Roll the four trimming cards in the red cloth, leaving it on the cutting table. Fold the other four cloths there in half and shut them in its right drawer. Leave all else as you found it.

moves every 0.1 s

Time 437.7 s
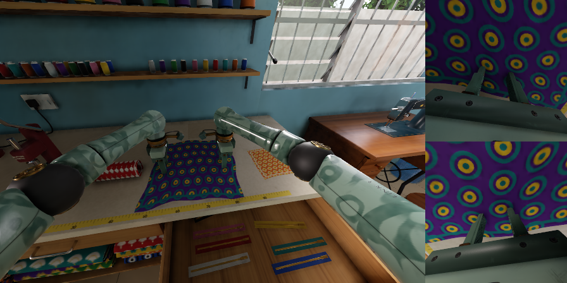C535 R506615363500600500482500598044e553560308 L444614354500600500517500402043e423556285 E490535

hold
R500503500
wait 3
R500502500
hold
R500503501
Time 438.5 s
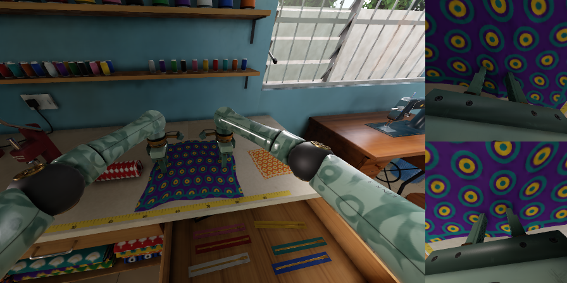C535 R506615363500600500482500598039e553560308 L444614354500600500517500401040e424556285 E490535

L500502500
R500503500500500500497
R500502500500500500509 L500503500
R500502500501500500497 L500503500500500500495
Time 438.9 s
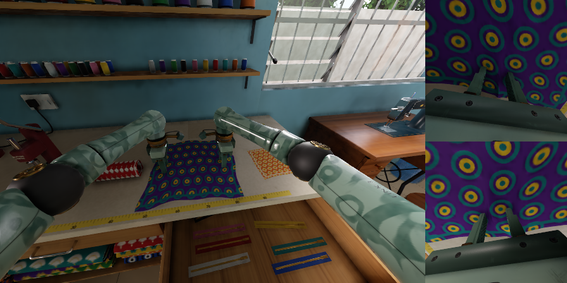C535 R506615363500600500483500598039e553559308 L445614354500600500517500401039e424556285 E490535

R500503500
hold
R500503501500500500500 L500503500500500500497
hold
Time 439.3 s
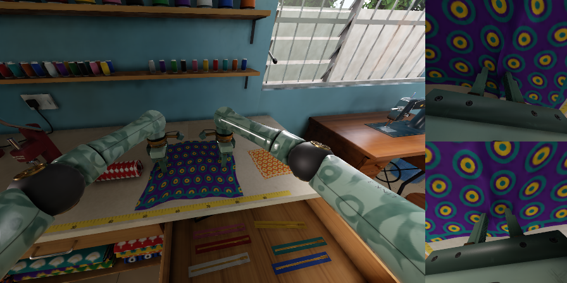C535 R506615363500600500482500598034e553560308 L444614354500600500517500402032e424556285 E490535

hold
R500503500500500500495 L500503500500500500497
hold
R500503500501500500495 L500503500500500500495
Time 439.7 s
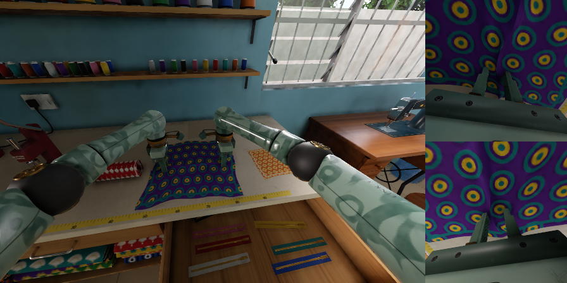C535 R506615363500600500482500598025e553559308 L445614354500600500517500401024e424556285 E490535

hold
R501503500500500500495 L500503500500500500495
hold
R501503501500500500495 L500503500500500500495
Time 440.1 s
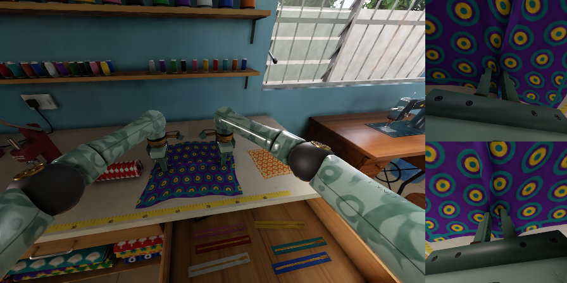C535 R506615363500600500482500598015e553560308 L445614354500600500517500401015e424556285 E490535

hold
R500503500500500500495 L500503500500500500495
hold
L500503500500499500497
